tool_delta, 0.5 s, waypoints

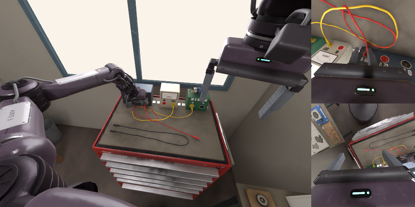R 166 181 192, 0 100 0, -91 0 42, 110. L -70 513 550, 39 88 28, -91 32 26, 24. Base. Camera 588, 0 69 73, 100 0 0

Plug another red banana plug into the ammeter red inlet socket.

R499499500 L540408505513518562500 B500500500
